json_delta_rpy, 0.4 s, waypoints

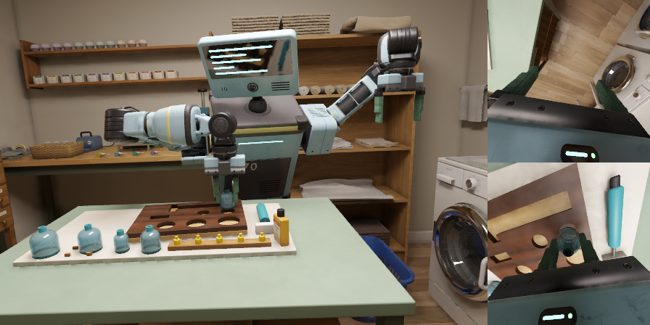R 453 -167 78, 0 0 -100, 17 98 0, 39. L 493 332 282, 0 0 -100, 0 100 0, 110. Base. Camera 1310 -259 344, -97 16 -19, 17 98 -4

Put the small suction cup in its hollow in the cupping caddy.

{"right": {"position": {"x": 0.0, "y": 0.0, "z": -4.0}, "grip": 0.30}, "left": {"position": {"x": -0.1, "y": 0.0, "z": -0.1}}, "base": {"forward": -0.1, "left": -0.1, "turn_left": 0.0}}
